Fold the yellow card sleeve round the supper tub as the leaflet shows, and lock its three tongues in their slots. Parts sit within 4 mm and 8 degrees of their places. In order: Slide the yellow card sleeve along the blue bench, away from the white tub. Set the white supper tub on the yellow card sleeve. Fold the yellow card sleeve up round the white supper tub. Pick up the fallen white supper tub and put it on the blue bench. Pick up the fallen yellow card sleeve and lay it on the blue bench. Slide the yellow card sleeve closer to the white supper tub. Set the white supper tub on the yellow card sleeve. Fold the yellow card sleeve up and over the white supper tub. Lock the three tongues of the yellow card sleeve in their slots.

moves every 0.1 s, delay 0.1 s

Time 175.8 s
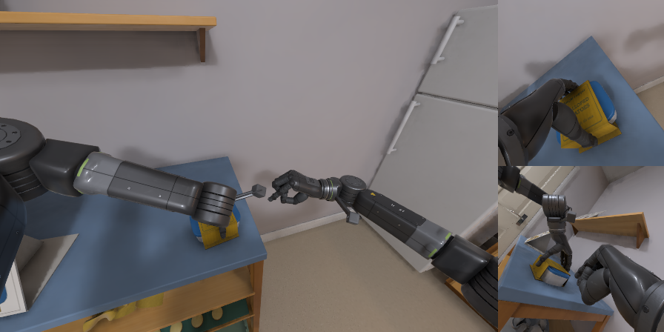C535 R516596344417556503444417503000t521544580i518548625m506544574r490540567l478539560e608588278 L475609337496599511540511409096t515513622i521389621m504391624r487391620l472397603e413536301 E505528

L499506499505500503500m500504501r501505502
L500506499504500502500
hold
L499504499
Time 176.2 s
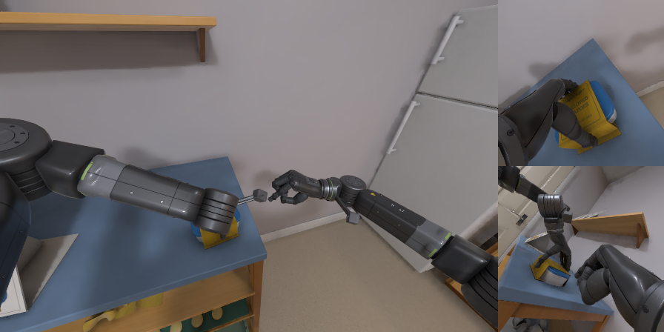C535 R516596344417556504444417503000t521544580i518548625m506544574r490540567l478539560e608588278 L475609337494599514540515410096t515513622i521388621m504390624r487390620l472397603e415536302 E505528

Lt500494502r500507502
hold
Lt500491502i500510503m500506500
L499504499502500502500t500478504i499516505m500509501r501509502
L499505499503500502500t501467503i499521505m500512501r501510503
L499505500t501465503i499523505m500513501r501511503
L499506500504500502500i500523506
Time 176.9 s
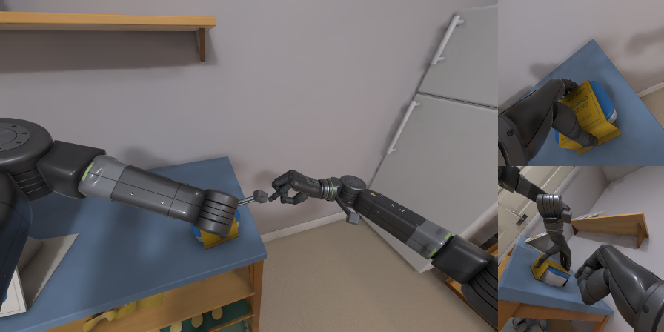C535 R516596344417556503444417503000t521544580i518548625m506544574r490540567l478539560e608588278 L475609337494599515540517410096t515512622i520388621m504391624r487391621l472397603e415536302 E505528

L498507501r501513503
L498507501504499503500
L498508502504499503500t501464502i500523506m501512501r501508502
Lt500474503i500518506m501509502r501506502
